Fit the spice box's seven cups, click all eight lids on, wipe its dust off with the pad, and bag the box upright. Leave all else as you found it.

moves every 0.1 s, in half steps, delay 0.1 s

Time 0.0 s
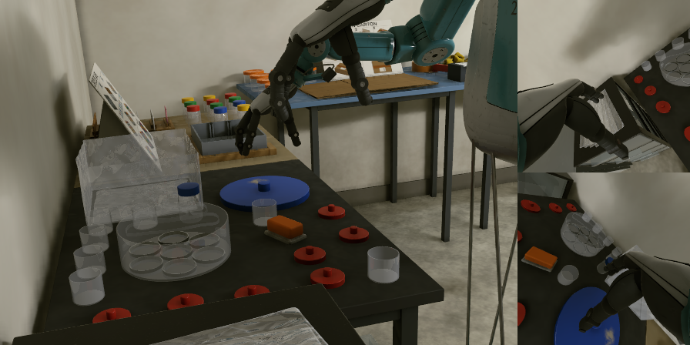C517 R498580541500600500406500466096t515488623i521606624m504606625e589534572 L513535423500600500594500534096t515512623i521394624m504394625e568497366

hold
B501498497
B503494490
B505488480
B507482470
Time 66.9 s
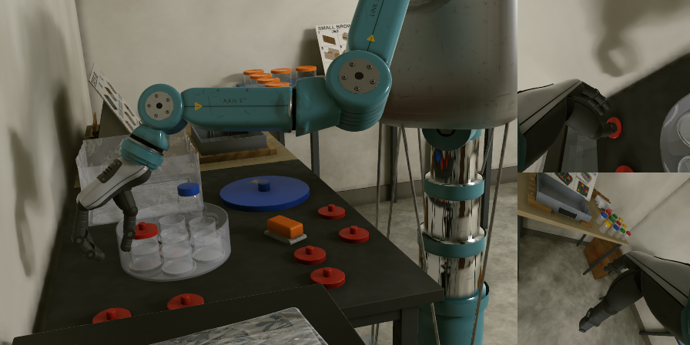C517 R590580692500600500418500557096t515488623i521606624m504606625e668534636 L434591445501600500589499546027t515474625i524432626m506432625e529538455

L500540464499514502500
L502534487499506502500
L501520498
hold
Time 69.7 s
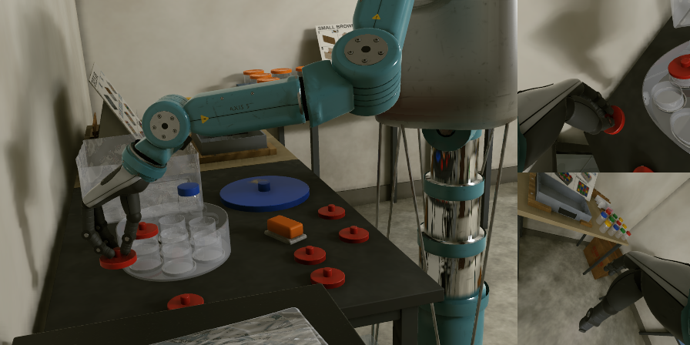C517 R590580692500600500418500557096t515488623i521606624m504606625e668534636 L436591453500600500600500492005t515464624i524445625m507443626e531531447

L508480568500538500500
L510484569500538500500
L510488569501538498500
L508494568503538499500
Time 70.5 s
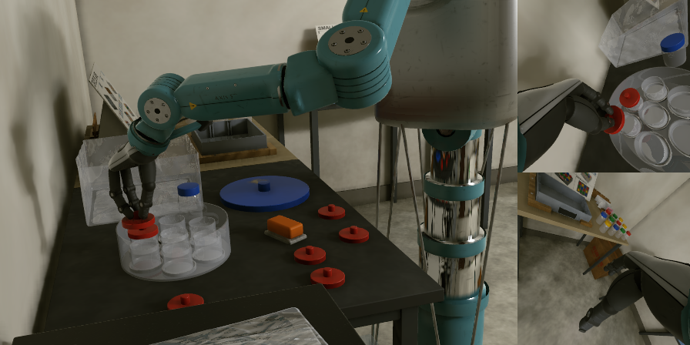C517 R590580692500600500418500557096t515488623i521606624m504606625e668534636 L439589479500600500582500442005t515464624i524445625m507443626e526529447

L501516503
L501506503502502501500
L500500500
hold
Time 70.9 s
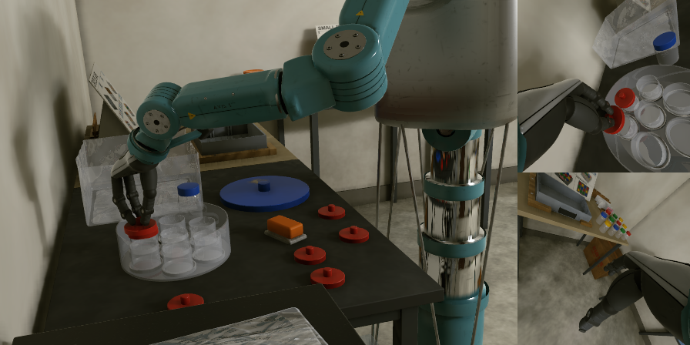C517 R590580692500600500418500557096t515488623i521606624m504606625e668534636 L439591480500600500580500440005t515464624i524445625m507443626e526529448

L501502498
L503516499
L503530499
L502534501
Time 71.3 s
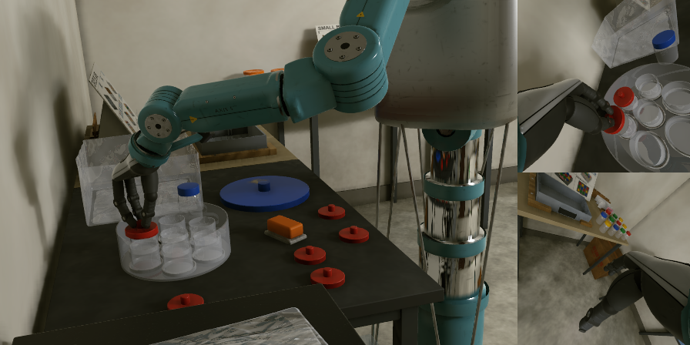C517 R590580692500600500418500557096t515488623i521606624m504606625e668534636 L440593479500600500580500440005t515464624i524445625m507443626e526530449

L502532501i499504499m499505498
L500528500
L500524500
L500522500
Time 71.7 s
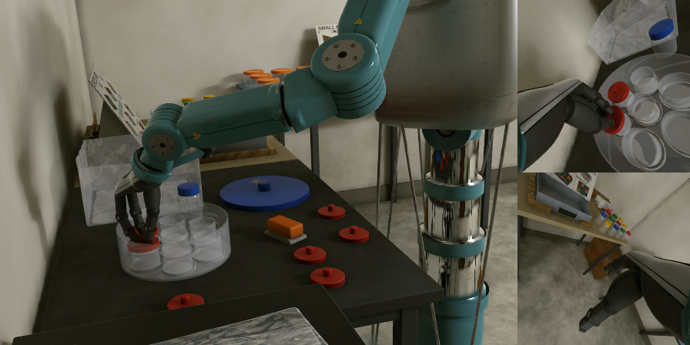C517 R590580692500600500418500557096t515488623i521606624m504606625e668534636 L439600480500600501580501440005t515464624i524445626m506443625e525533452

L503526499498500499500
L503530499
L504534498i499505498
hold
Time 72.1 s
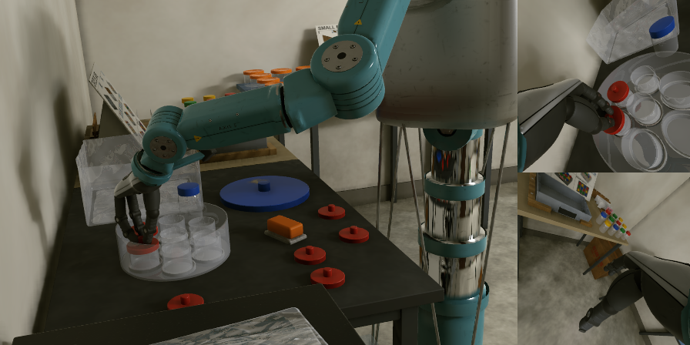C517 R591580693500600500418500557096t515488623i521606624m504606625e668534636 L439600480499600500580501440004t515464624i524445626m506444625e525533452

L506532499
L506518499
L507506497
L507502497
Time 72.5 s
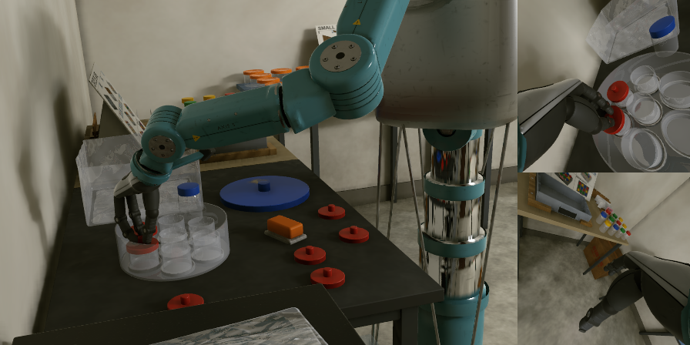C517 R590581692500600500418500557096t515488623i521606624m504606625e668535636 L439600480500600500580500440004t516464624i524445625m506444625e525533452

L506502499
hold
hold
Lt500493498i499504499m500503499
L503500499t500498499i500501499m500501499
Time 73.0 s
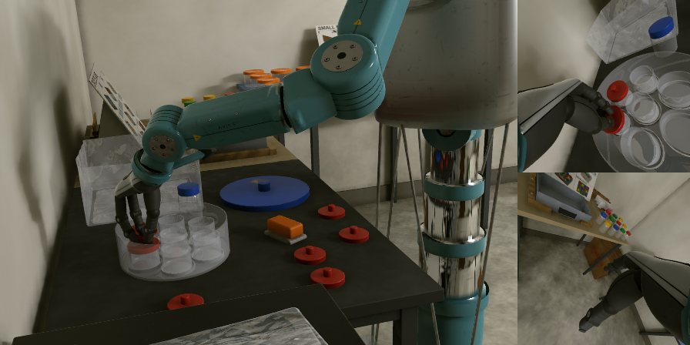C517 R590580692500600500418500557096t515488623i521606624m504606625e668534636 L440600480500600500580500440004t515464624i524445625m506443625e525533452

Lt500501500i500499500m500499500
L500500500t500501500i500498500m500499500
Lt500502500i500498500m500498500
L500498500t500502500i500497500m500497500
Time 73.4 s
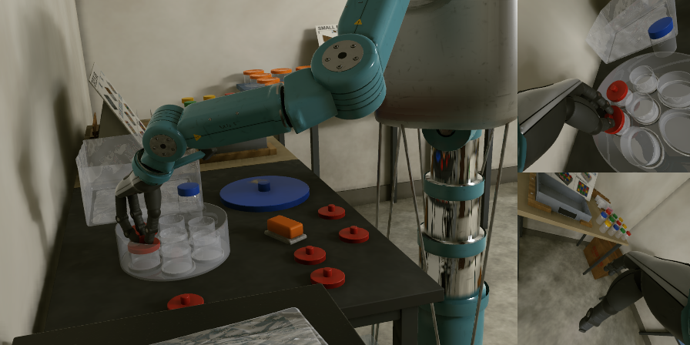C517 R590580692500600500418500557096t515488623i521606624m504606625e668534636 L440600480500600500580500440008t515465625i525443625m506442626e525533451

L503480502t500505500i500493500m500494500
L511460505500502500500t500508500i499489500m500490500
L534452518500508500500m500493500
L558456531500514500500i499495500
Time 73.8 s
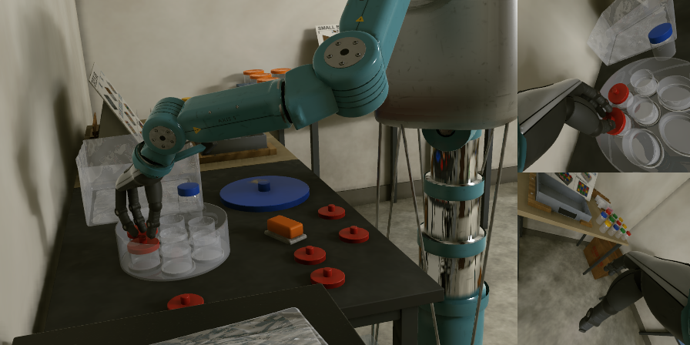C517 R590580692500600500418500557096t515488623i521606624m504606625e668534636 L442594480500600500579500439022t515471625i524435625m506434625e528530447

L579472543500516500500i500499500m501499500
L591488551500518500500
L594496553501518498500
L594500553501518498500
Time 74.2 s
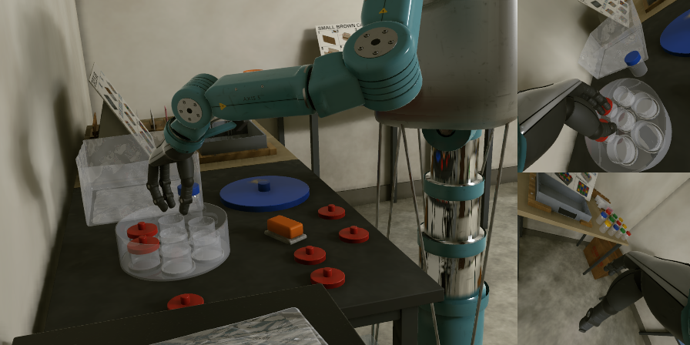C517 R590580692500600500418500557096t515488623i521606624m504606625e668534636 L459589490499600499571500430027t515474624i524432625m507432625e540529442

L594500553501516498500
L597500552501518498500
L597502552501518498500
L596502551500518500500
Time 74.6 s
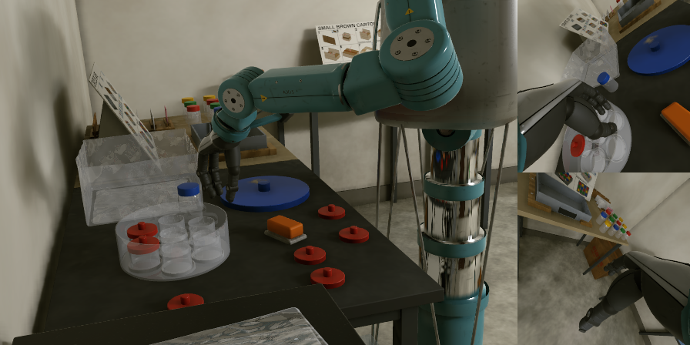C517 R590580692500600500418500557096t515488623i521606624m504606625e668534636 L477589500500600500563500423027t515474624i524432625m507432625e549529441

L594504553500518500500
L594504553501518498500
L596506551501518498500
L596506551501518498500e552508515
